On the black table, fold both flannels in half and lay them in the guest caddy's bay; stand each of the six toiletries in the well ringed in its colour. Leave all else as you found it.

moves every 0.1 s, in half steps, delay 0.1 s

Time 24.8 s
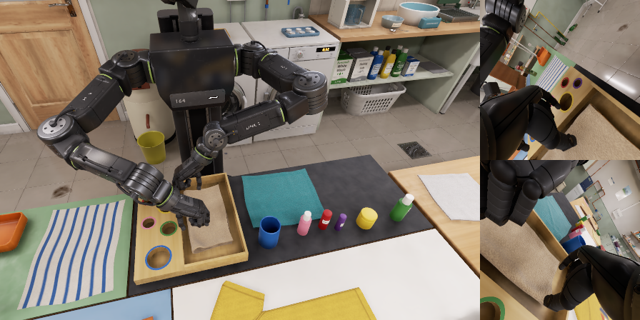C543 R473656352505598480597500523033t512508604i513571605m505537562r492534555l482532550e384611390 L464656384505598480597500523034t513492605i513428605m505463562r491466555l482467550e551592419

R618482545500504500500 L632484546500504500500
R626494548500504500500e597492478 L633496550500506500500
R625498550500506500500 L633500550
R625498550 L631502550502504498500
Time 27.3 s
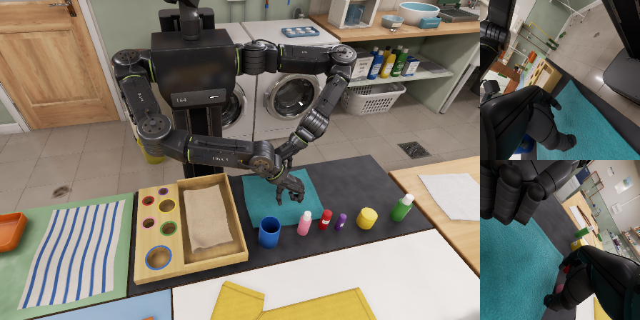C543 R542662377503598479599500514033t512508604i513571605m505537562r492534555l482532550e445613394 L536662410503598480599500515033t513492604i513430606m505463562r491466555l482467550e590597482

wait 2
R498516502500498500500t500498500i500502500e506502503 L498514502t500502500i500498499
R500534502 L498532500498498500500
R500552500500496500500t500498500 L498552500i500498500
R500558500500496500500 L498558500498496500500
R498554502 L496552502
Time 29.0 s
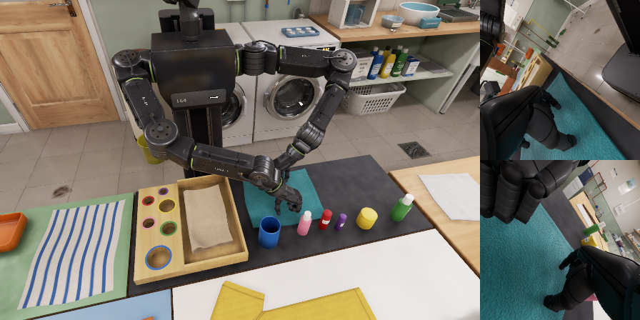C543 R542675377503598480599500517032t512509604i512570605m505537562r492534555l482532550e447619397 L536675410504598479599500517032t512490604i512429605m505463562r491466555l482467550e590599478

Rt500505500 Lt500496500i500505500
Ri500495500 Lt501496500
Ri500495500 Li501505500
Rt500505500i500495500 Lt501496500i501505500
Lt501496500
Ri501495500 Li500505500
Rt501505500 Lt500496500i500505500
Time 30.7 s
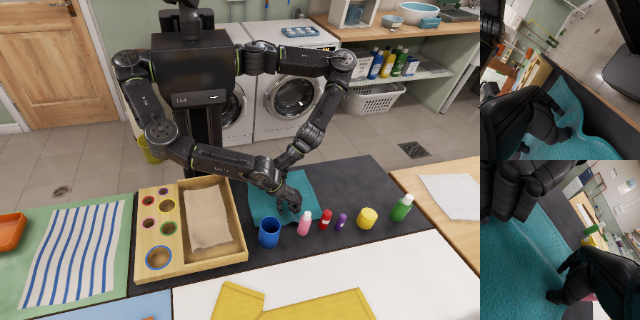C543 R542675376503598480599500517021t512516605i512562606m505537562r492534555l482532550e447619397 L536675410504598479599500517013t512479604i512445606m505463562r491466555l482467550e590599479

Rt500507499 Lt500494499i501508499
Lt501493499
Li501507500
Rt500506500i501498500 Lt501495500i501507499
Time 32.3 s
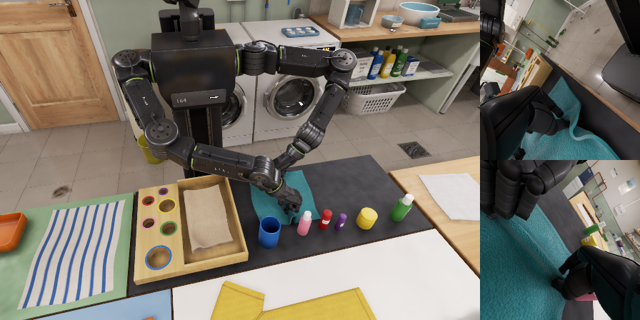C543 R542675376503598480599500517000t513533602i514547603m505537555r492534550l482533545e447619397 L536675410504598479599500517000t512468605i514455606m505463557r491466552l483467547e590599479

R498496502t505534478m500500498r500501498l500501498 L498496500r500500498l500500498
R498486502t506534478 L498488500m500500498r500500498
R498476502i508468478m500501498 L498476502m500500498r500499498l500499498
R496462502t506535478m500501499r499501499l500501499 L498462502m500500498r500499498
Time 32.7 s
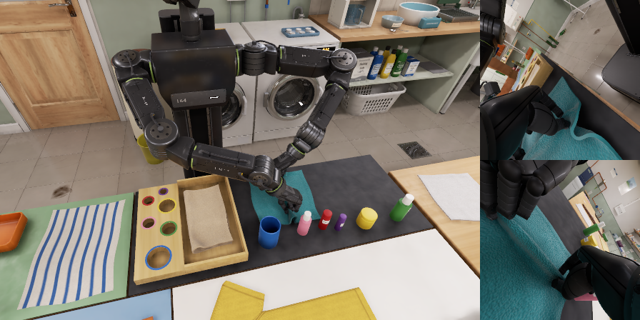C543 R542673376503598480599500517000t513534602i514547603m506537553r492535548l482534543e447618397 L536673410504598479599500517000t512467605i514455606m505463555r492466549l482467544e590599479

R496454502i508467477 L496452502m500499498
R496454502 L496454502r500499499l500499499
R498460502t506535477 L496462502500500502500r500499499
R498472502 L498474500
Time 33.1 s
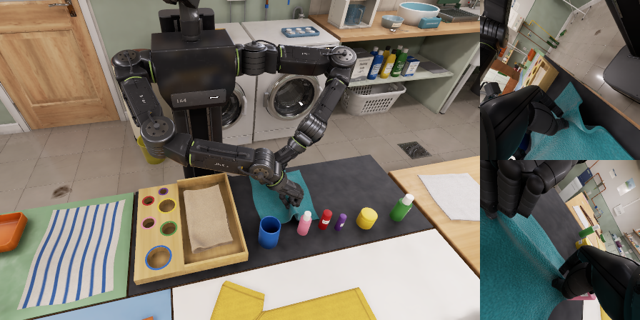C543 R542666376503598480599500517000t513534603i514547604m506538553r491536547l482535543e446615395 L536666410504598479599500517000t512467605i514455606m505462553r492465548l482465543e590597482

Lr500499499
hold
L498498502
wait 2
Li510543467
hold
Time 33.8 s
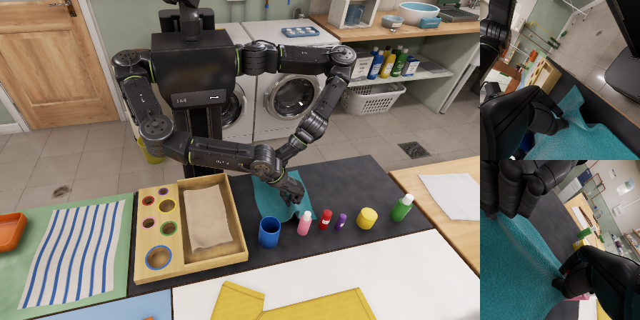C543 R542665376503598480599500517000t513534603i514547604m506538553r491536547l482535543e446614395 L536664410503598479599501517000t512467605i514454606m505462553r492464547l482465543e590597483

R496500502
hold
hold
R496498502
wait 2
R496482502 L498482502500500498500
R496460502 L498462502
R496422504498498500500e497454488 L498426502500498498500
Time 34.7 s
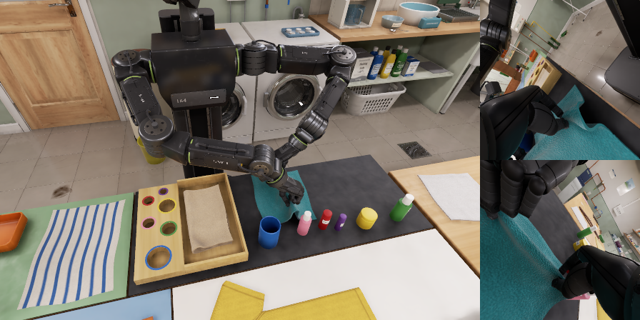C543 R542664376503598480599500517000t513534603i514547604m506538553r491536547l482535543e445613394 L536663410503598479599501517000t512467605i514455606m505462553r492464547l482465543e590597483

R491394505498496500500 L492398501500496498500
R469388505500492500500 L464392500500492498500
R441402502500490500500 L430404497500490500500
R404430492500490500500 L397430489500492500500e495462435
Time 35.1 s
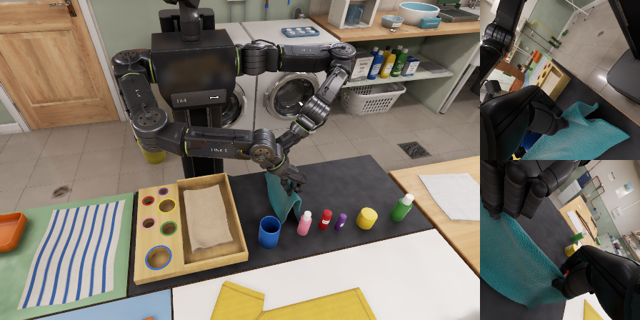C543 R540649377504598479598500519000t513534603i514547604m506538553r491536547l482535543e443606392 L535649410504598479598500519000t512467605i514455606m505462553r492464547l482465543e590595485

R379452483 L375450481e488458402
R366466476502498500500 L364464477e477454379
R362472469 L362472471e464452367
R370482452 L372482454e447454360
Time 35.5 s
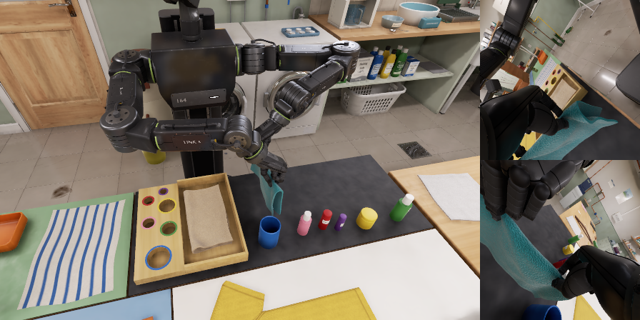C543 R520639374505598479597500523000t513534603i514547604m506538553r491536547l482535543e420601385 L513639406506598480597499523000t512467605i514455606m505462553r492464547l482465543e587586465

R383492431 L382494433
R396518419 L396516419
R406542418 L404540417
R412566436e441534510 L412564436
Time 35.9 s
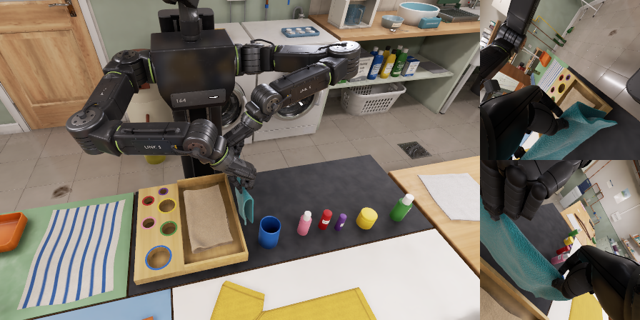C543 R501638362505598480597500523000t513534603i514547604m506538553r491536547l482535543e405604385 L494639395506598480597499522000t512467605i514455606m505462553r492464547l482465543e575582442

R416578461e438536514 L416580459
R420580477 L422582478
R423574486 L425576486
R431568487 L433570487
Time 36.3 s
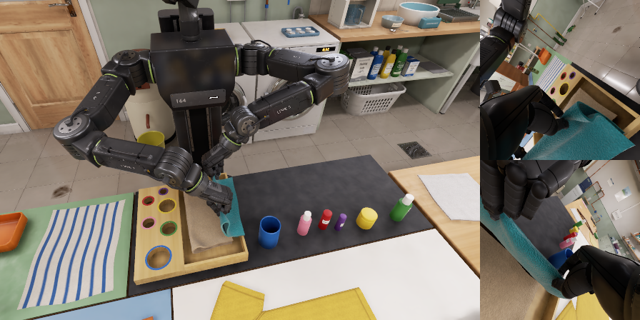C543 R487651355505598480597500523000t513534603i514547604m506538553r491536547l482535543e394610387 L480651387506598480597499522000t512467605i514455606m505462553r492464547l482465543e564587428

R439562489 L439566487i510543467e443544452
R445556490 L445560488e450542460
R451550491 L451552491e453538465
R459540492 L459542492
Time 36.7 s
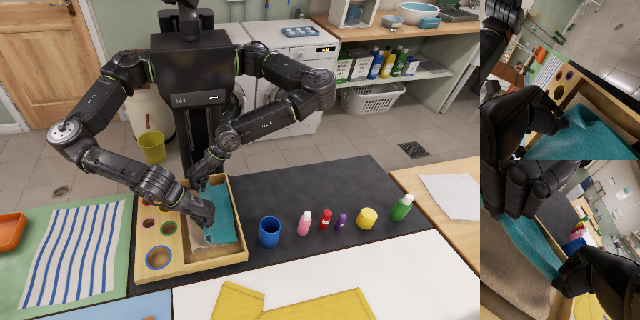C543 R477661352505598480597500523000t513534603i514547604m506538553r491536547l482535543e388615390 L470661385505598480597499522000t512467605i514454606m505462553r492464547l482465543e557592422

R466532494 L466534494
R480520498 L480522498
hold
hold
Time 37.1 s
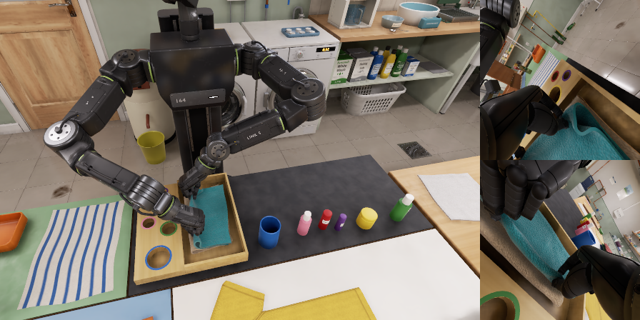C543 R470668351505598480597500523000t513534603i514547604m506538553r491536547l482535543e384617392 L464668384505598480597499522000t512467605i514454606m505462553r492464547l482465543e551598418

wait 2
R500498502
R502498502 L502500502
L504500504i510543467
hold
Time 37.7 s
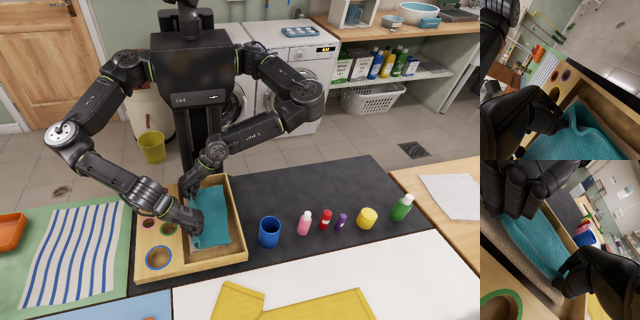C543 R470668351505598480597500523000t513534603i514547604m506538553r491536547l482535543e384617392 L464668384505598479597500522000t512467605i514454606m505462553r492464547l482465543e551598418

hold
hold
hold
R500498502t506534478 L500498502500498500500t507461473i510542468
Rt504526486i506474485m500500501r500500501l500500501 L498498502t505469482i507534478m500500501r500501501l500500501
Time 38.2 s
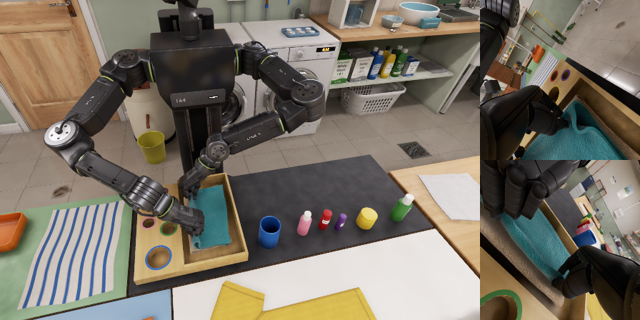C543 R471668351505598480597500523000t513534603i514547604m506538553r491536547l482535543e385617392 L464668384505598479597500522000t512467605i514454606m505462553r492464547l482465543e551598418

R496496502t501502498i501496498m500499504r501498503l501499504 L494498501t502495497i502512494m500501505r500501503l501502502
R490494499t500479502i499518502m500499506r500499504 L490496499t501520501i499484500m500502507r500501505l500501504
R486492499t500474501i499524501m500499507r500499507l501498505 L486494499t501525500i499474499m500501507r500502507l500501506
R484490498t500473501i499525501l500499504 L484490498t501526499i499470499m500500505r500501505
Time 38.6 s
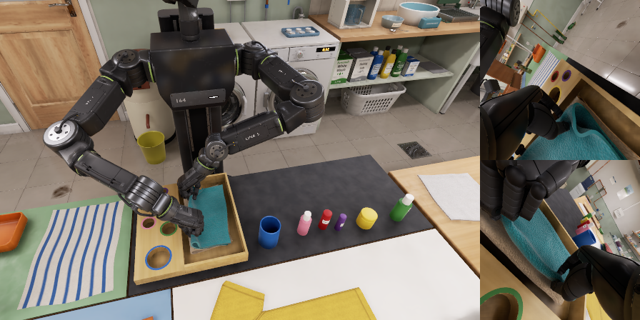C543 R469667351505598480597500523017t513520604i513561605m506537559r492534552l482533547e384617392 L463667384505598480597500523015t513481605i513443606m505464560r492466552l482467547e550598418

R484478498t500488500i500511500m500500504 L486478499t500513499i499485499m500500502r500501504
R488462501t500497500i500502500 L488462499t500503500i500497500m500500501
R496430502i500498500l500500501 L496434500
R502404504e495456491 L508410503502498502500t500498500e515438512
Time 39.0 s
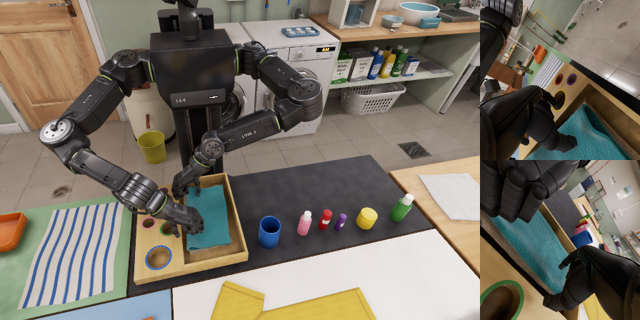C543 R467663350505598480597500523034t513507604i513571605m506537562r492534555l482533550e382616392 L461664383505598480597499523034t513493605i513429605m505464562r492467556l482467550e549597417

R495382510500502500500e489448493 L536400502502492502500i500501500
R478382520502506500500e472442501 L568410501502482502500
R442408532504512498500 L603440495502472504500
R405444540506518499500 L624470491504462504500
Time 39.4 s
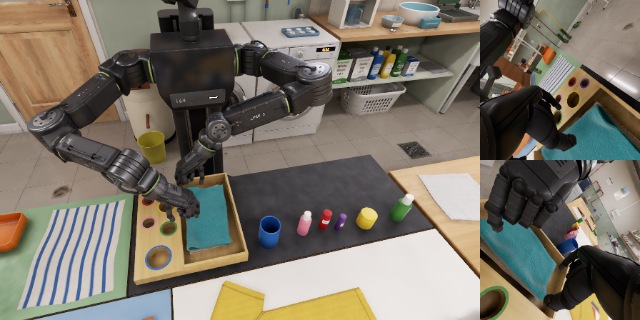C543 R465644352505598480598500521033t513508604i513570605m506537562r492534555l482533550e379608392 L467648383505598481596500529032t513492604i513430605m505464562r492467556l482467550e553586421

R379472545508522499500 L636492486504456504500
R368486546510524501500 L638500487506454505500e582508579
R364492546510524501500 L638502485504454504500e576506582
R366494546510524501500 L638502487503454506500e564504581
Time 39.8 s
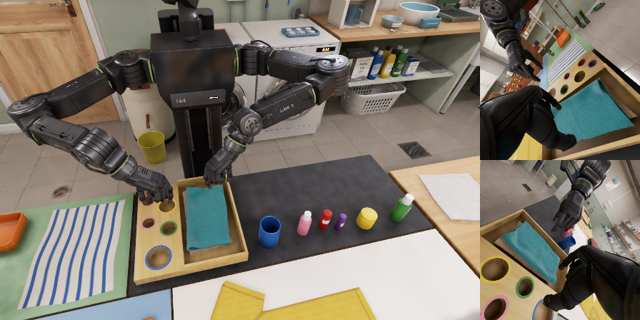C543 R443639360503599484600498507033t513508604i513570605m506537562r492534555l482533550e358603405 L493646380506599485584503555032t513492604i513430605m505464562r492467556l482467550e572586437

R366494546510524499500 L640502487504454504500e560510583
R366494548510524499500 L640500485504454504500e552514580
R364494548510522499500 L640502485504454504500e542512575
R364494548510522501500 L640502485504454504500
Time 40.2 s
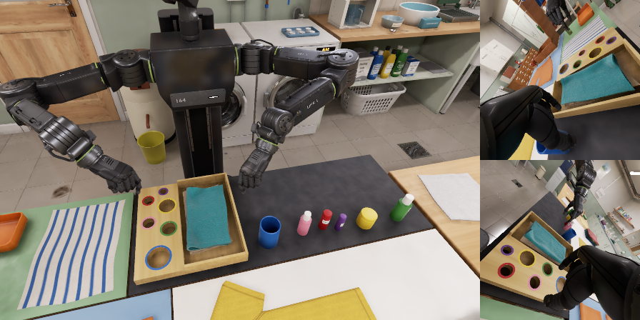C543 R423638367502599488600498494033t513508604i513570605m506537562r492534555l482533550e346600419 L514646378506599488568504573032t513492604i513430605m505464562r492467556l482467550e580587448

R364494546510522501500 L638502487504454504500
R364492546510524501500 L640500485504454504500
R364492546510524501500 L640500485504454504500
R364494548510524501500 L640500485504454504500
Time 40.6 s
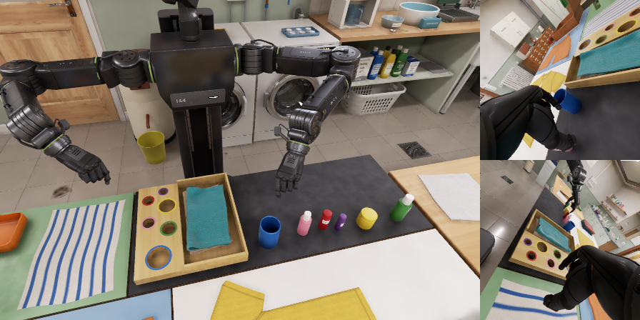C543 R400636374501600493598498481033t513508604i513570605m506537562r492534555l482533550e337595439 L537646375506600492546504589032t513492604i513430605m505464562r492467556l482467550e585589460

R366494546510524501500 L638502485504454504500e510502535
R373494543508522501500 L638506485504454504500
R396494535508518501500 L638514485504454504500
R425496526506512501500e499494544 L636524484504456504500
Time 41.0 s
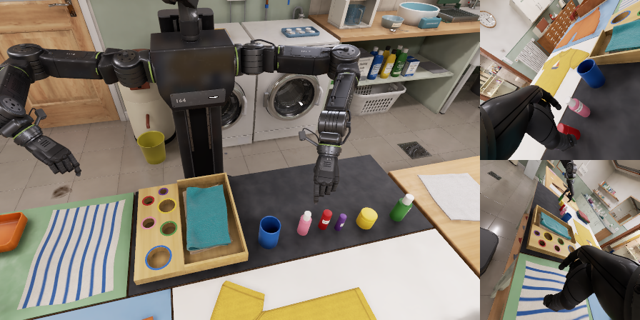C543 R378635382500600498595499468033t513508604i513570605m506537562r492534555l482533550e334590457 L561647373504600496521503598032t513492604i513430605m505464562r492467556l482467550e587591467

R458498516504508500500e500502522 L636534486504456504500
L634536484504456502500
R494500503 L630538486502456502500
L622536487502458502500
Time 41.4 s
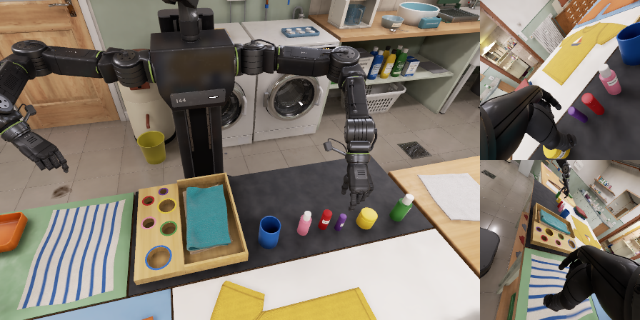C543 R371635384500600500593500463033t513508604i513570605m506537562r492534555l482533550e334589463 L584652370501600499495501600032t513492604i513430605m505464562r492467556l482467550e588593467

L600530490502466502500
L571520491502476500500
L539510494500488500500
L516504498
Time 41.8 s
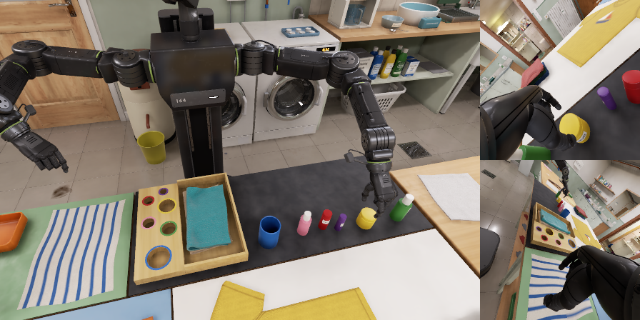C543 R370635384500600500593500463033t513508604i513570605m506537562r492534555l482533550e334589463 L600657368499600501476499597032t513492604i513430605m505464562r492467556l482467550e587595463

hold
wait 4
L498498500
hold
hold
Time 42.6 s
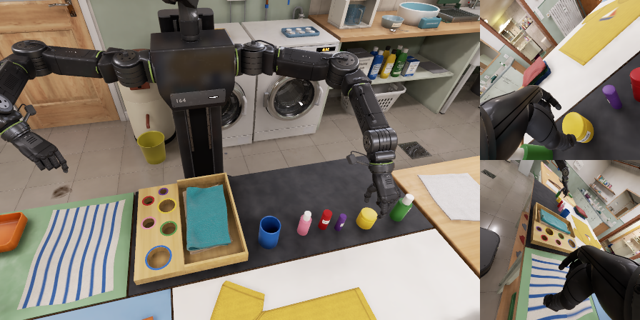C543 R370635384500600500593500463033t513508604i513570605m506537562r492534555l482533550e334589463 L601658368500600500475500597032t513492604i513430605m505464562r492467556l482467550e587595463

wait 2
Lt500502501i500497501m500500504
Lt500508501i503491501m499496520
Lt500514500i505488500m499476537
Lt500516498i505485498m500454537
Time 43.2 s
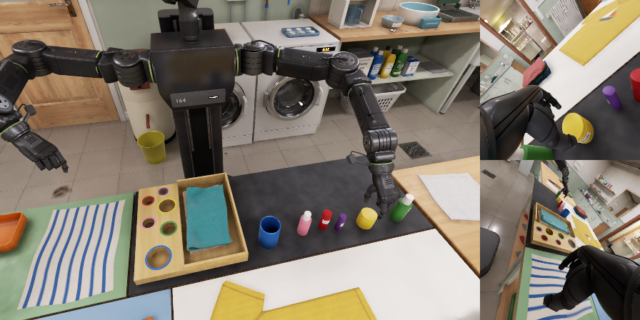C543 R370635384500600500593500463033t513508604i513570605m506537562r492534555l482533550e334589463 L601658368500600500475500597037t513494605i513426606m505464569r492467556l482467550e586595462

Li505489498m501456522
Li503494499m501468506
Lm501485500
hold
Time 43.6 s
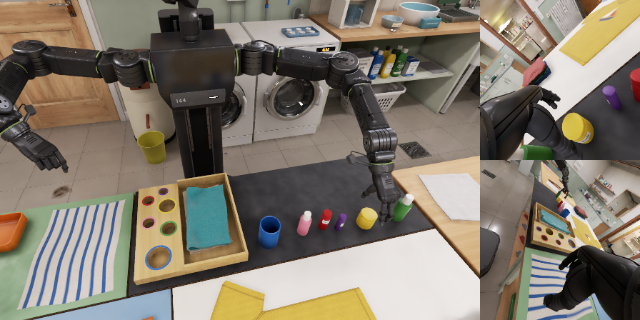C543 R370635384500600500593500463033t513508604i513570605m506537562r492534555l482533550e334589463 L601658368500600500475500597081t513510603i520411604m505415605r492467556l482467550e586595462

L500500502t500496501i500501500m500501500
L500506502t500491501i500505501m500505500
L500518504i500506501e501500494
L500532504t500494500i500507501m500505500e499504494
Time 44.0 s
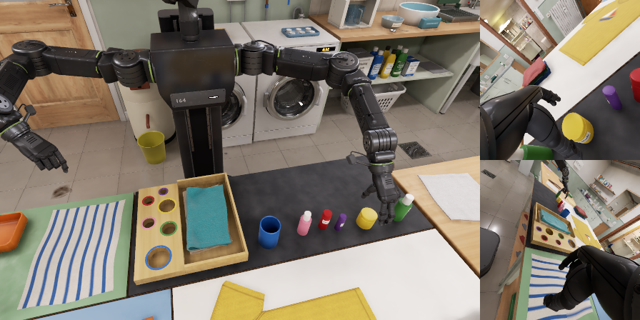C543 R370635384500600500593500463033t513508604i513570605m506537562r492534555l482533550e334589463 L601658368500600500475500597081t513506604i520413605m505413605r492467556l482467550e586595462

L502544504t500495500i500505500m500505500e497508488
L502548504t500494500i500504500m500505500
L502540502t500494500i500504500m500505500
L500526502t500494500i500504500m500505500
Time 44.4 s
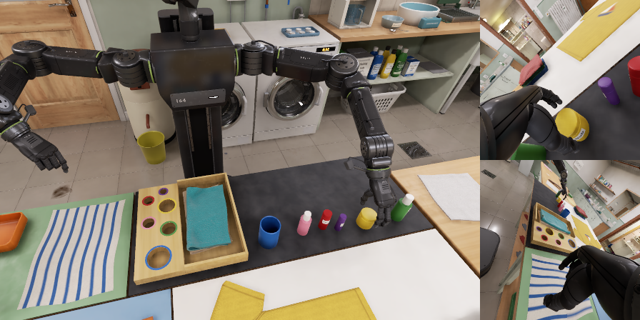C543 R370635384500600500593500463033t513508604i513570605m506537562r492534555l482533550e334590463 L601665368499600500475500597066t513498604i520421605m505420605r492467556l482467550e586597461

L500512502t500494500i500504500m500505500
Lt500495500i500504500m500505500
Lt500496500i500504500m500505500
Lt500496500i500504500m500505500
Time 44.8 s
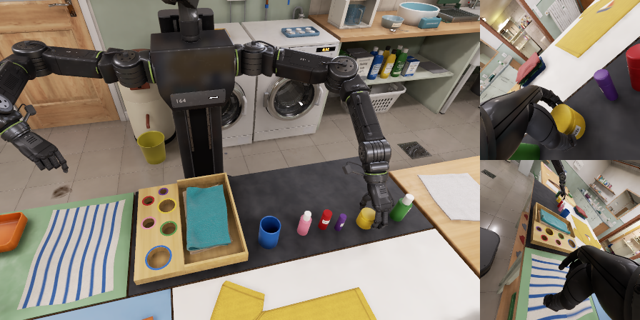C543 R370635384500600500593500463033t513508604i513570605m506537562r492534555l482533550e334590463 L602668368500600500475500597053t513491604i520425605m505426605r492467556l482467550e586598460

Lt500496500i500504500m500505500
Li500505500m500505500
Lt500501500i500505500m500505500
Lt500502500i500505500m500500499
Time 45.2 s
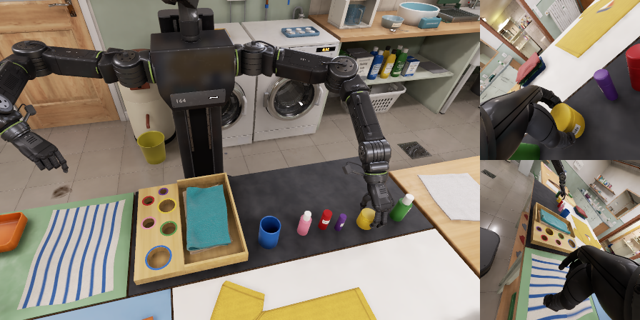C543 R370635384500600500593500463033t513508604i513570605m506537562r492534555l482533550e334590463 L602668368500600500475500597045t513489605i520431606m505432605r492467556l482467550e586598460

Lt500495500i500501500m500501500r500500499
Lt501488499i500502500m500503500r500500498l501500499
Lt501482497i499504499m500507499r500500497l501500498
Li499506499
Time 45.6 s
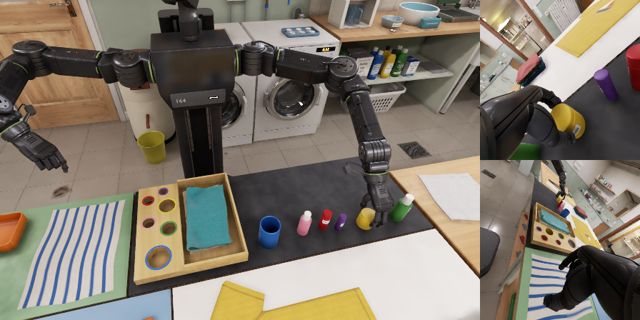C543 R370635384500600500593500463033t513508604i513570605m506537562r492534555l482533550e334590463 L602668368500600500475500597043t513487605i520432606m505432605r492467555l482467549e586598460

Li499509499m500509498r500500497l500500498
Lm500510498l500500498
Lr500500498
L500492502m500509498r500500498l500500498
L500482502
L500462502t500484497i500507499m500508498r500500498l500499498
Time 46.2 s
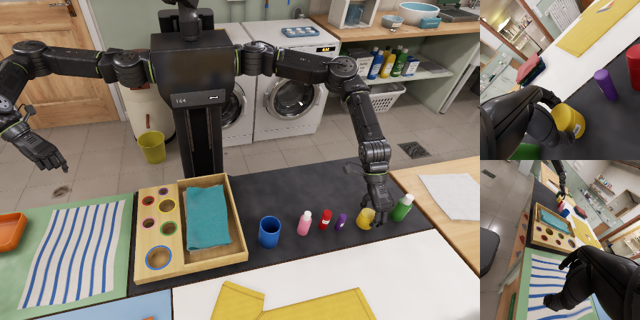C543 R370635384500600500593500463033t513508604i513570605m506537562r492534555l482533550e334590463 L602668368500600500475500597042t513487604i520433605m505433605r492467551l482467546e586598460

L500444502
L500442502
L500450502r500499499l500499499
L500468502
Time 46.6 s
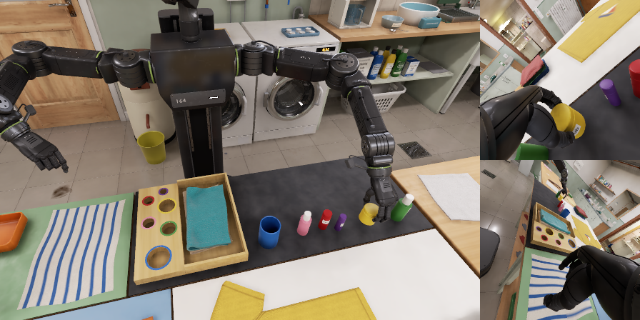C543 R370635384500600500593500463033t513508604i513570605m506537562r492534555l482533550e334590463 L602661368500600500475500597042t513487604i520433605m505433605r492467549l482466544e586596462

hold
hold
Lr499499499
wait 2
L490490503
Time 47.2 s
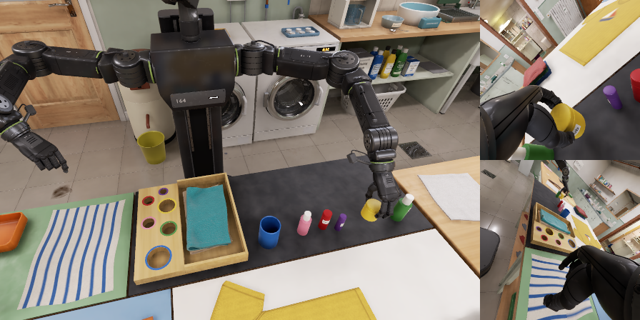C543 R370635384500600500593500463033t513508604i513570605m506537562r492534555l482533550e334590463 L602657368500600500475500597042t513487604i520433605m505433605r491465547l482465543e587595463

L477476504500504500500
L451456505500512500500
L425436506500518500500
L396434509500524500500t502484498r500499499e502472514
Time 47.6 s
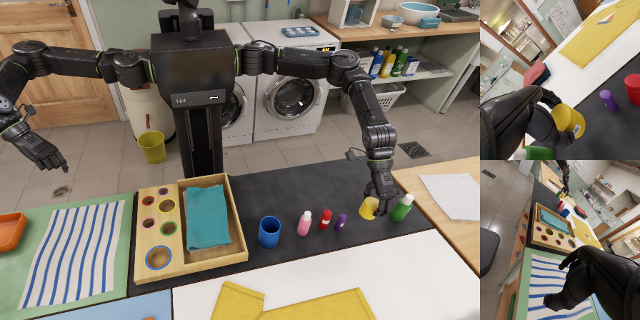C543 R371635384500600500593500463033t513508604i513570605m506537562r492534555l482533550e334590463 L598654368500600500477500597042t513487604i520433605m505433605r491465547l482465543e587594464

L378440509500530500500
L366454510500532500500
L360462511500534500500
L358470511500534500500
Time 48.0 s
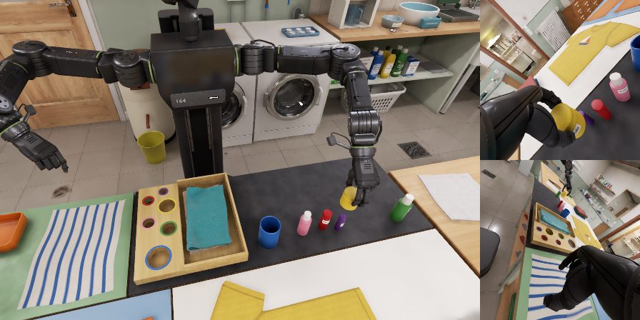C543 R370635384500600500593500463033t513508604i513570605m506537562r492534555l482533550e334590463 L580644369501600500493500600042t513487605i520433605m505433605r491464547l482465543e587590467

L356476511500536502500
L354486511502536502500e488482464
L354496511502536502500
L354504511500534500500
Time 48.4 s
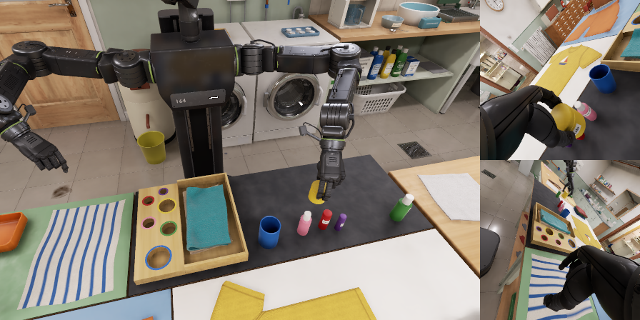C543 R370635384500600500593500463033t513508604i513570605m506537562r492534555l482533550e334589463 L552639371501600500515500599042t514487605i520432605m505433605r491464547l482465543e586587461

L356512513500534500500
L356514513500534502500
L358516513500536502500e465496430
L358516511500536502500e458490425
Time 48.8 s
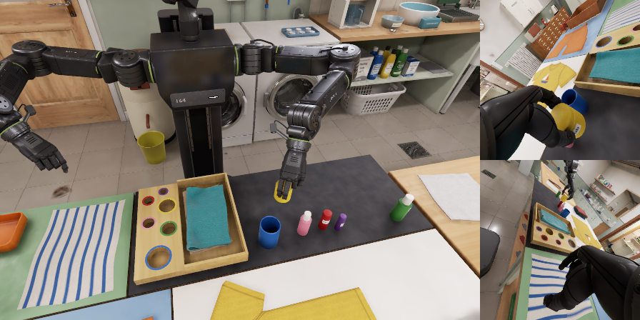C543 R370635384500600500593500463033t513508604i513570605m506537562r492534555l482533550e334589463 L531641372501600500532500595042t514487605i520432605m505433605r491464547l482465543e583586454

L358516511500536500500
L358516511500534500500
L358516511500534500500
L358516513500534502500
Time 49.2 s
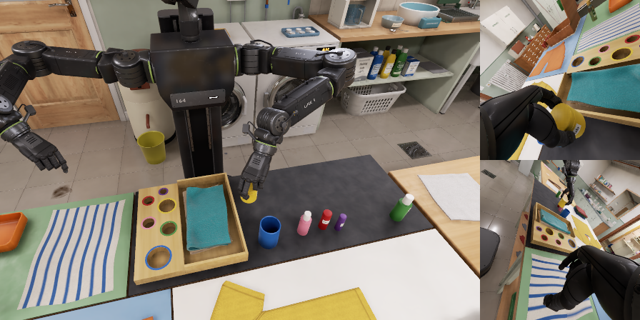C543 R370635384500600500593500463033t513508604i513570605m506537562r492534555l482533550e334590463 L504644374502600500553499585042t514487605i520432605m505433605r491464547l482465543e572585437

L358516513500534502500e422506419
L358516511500534502500t500484497i499507499e416504423
L360516511500534502500e407506426
L360516511500534500500e403512431
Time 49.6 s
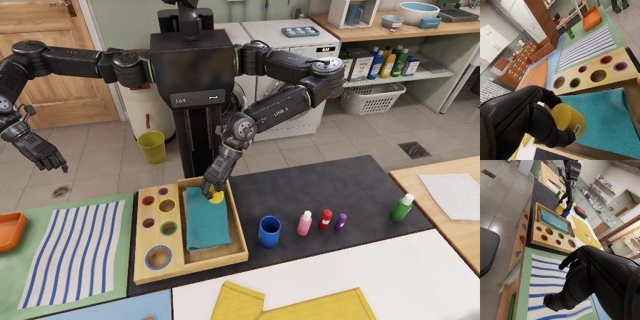C543 R370635384500600500593500463033t513508604i513570605m506537562r492534555l482533550e334589463 L482647375501600500567499574042t514487605i520432605m505433605r491464547l482465543e562586427

L360516511500534502500e394514436
L364524512500532502500
L374534509498530502500
L407542508498522502500
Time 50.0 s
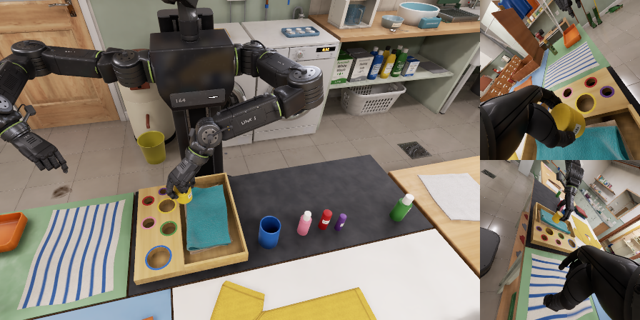C543 R370635384500600500593500463033t513508604i513570605m506537562r492534555l482533550e334589463 L455651377501600500582499557042t513487605i520432605m505433605r491464547l482465543e540589414

L445546506498514502500
L477536504
L496522502
hold
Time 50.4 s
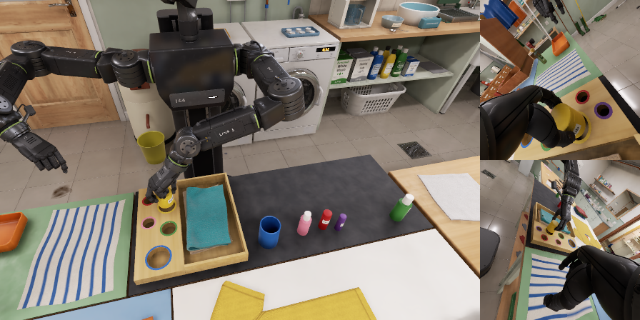C543 R370635384500600500593500463033t513508604i513570605m506537562r492534555l482533550e334589463 L445658378501600500586499550042t513487605i520432605m505433605r491464547l482465543e534594411

hold
L502498502
hold
hold
hold
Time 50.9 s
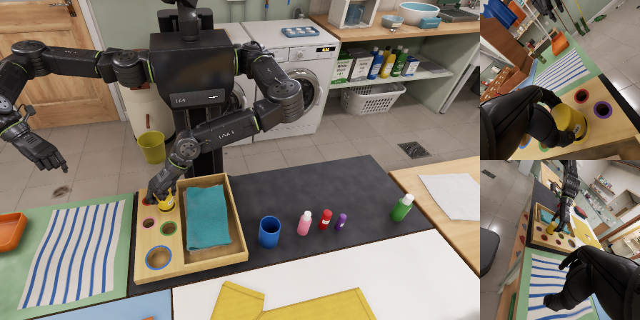C543 R370635384500600500593500463033t513508604i513570605m506537562r492534555l482533550e334589463 L445659377501600500586500550042t513487605i520432605m505433605r491464547l482465543e534594411

L504496502
hold
hold
L504498504
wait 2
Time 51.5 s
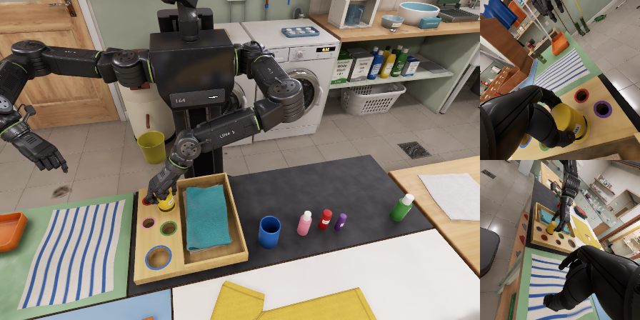C543 R370635384500600500593500463033t513508604i513570605m506537562r492534555l482533550e334589463 L445659378501600500586500550042t513487605i520432605m505433605r491464547l482465543e534594411

L502502500
L502506500
L502510500
L502512502
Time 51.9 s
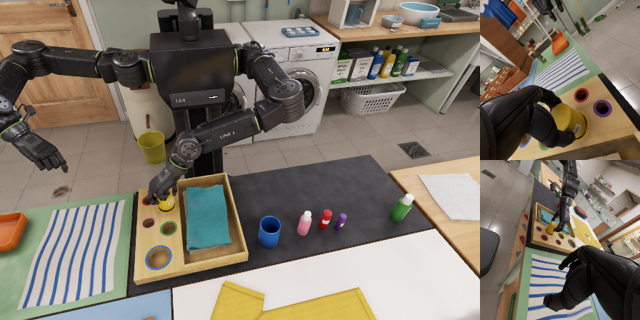C543 R370635384500600500593500463033t513508604i513570605m506537562r492534555l482533550e334589463 L446660377501600500586500550042t513487605i520432605m505433605r491464547l482465543e534595411

L502516502
L502520502
L502522502
L502522502
